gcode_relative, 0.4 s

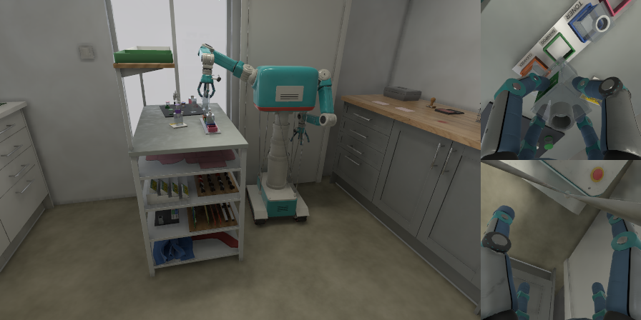R 130 -214 579, -1 0 -100, 98 -21 -1, 126, tips 0 -73 123, 72 0 123, 0 72 123, -72 0 123. L -208 565 1028, -11 8 -99, -98 -17 10, 39, tips 0 26 123, 26 0 123, 0 -26 123, -26 0 122. Base. Camera -1876 575 1356, 90 -13 -42, -13 -99 2

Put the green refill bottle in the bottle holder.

T2 G91 G1 X-17.0 Y-16.0 Z-33.6 A0.7 B1.5 C-2.2 S24.0
